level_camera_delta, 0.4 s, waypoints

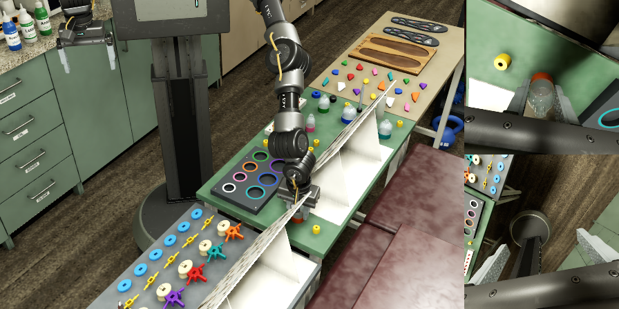R -400 693 1220, 0 100 0, -99 0 -12, 110. L 167 1097 1049, 5 99 13, -91 0 42, 37. Base. Camera 1125, -2 64 77, 100 2 0

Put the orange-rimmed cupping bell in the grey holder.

R500500500 L494474503499499500490 B500500500
